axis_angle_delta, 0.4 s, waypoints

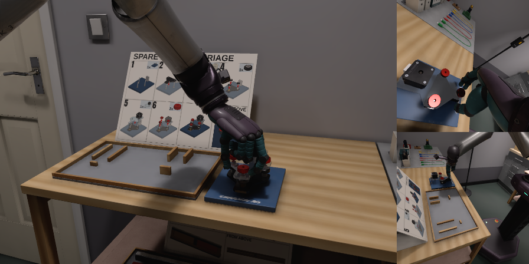R 597 -264 77, 0 0 -100, -4 -100 0, 43, tips 12 13 124, 23 71 126, 6 70 125, -10 41 64, -22 40 58. Camera -26 -504 388, 83 46 -33, 48 -88 -2

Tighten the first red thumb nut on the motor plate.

position: 0.1 0.0 0.0; rotation: 0.37 -0.26 0.89 0.2; gripper: 3.2; thumb: 0.3 1.1 0.0; index: 0.0 -0.1 -0.1; middle: 0.0 0.1 0.0; ring: 0.0 0.0 0.2; little: 0.0 0.0 0.2
